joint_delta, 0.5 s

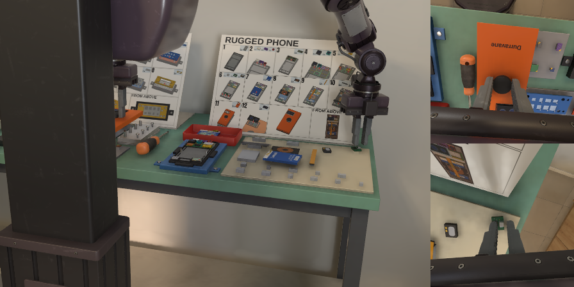R joints 79 30 -128 28 -57 32 -101, 596 -451 883, -1 0 -100, 37 -93 -1, 14. L joints 78 43 -96 109 -79 -13 155, 412 157 953, 0 0 -100, 0 100 0, 28. Torso joints 841. Base. Camera -723 -377 1283, 92 22 -31, 24 -97 2

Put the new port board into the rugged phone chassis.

R478480488464516520508500 L500500500499500500500472 B500500500
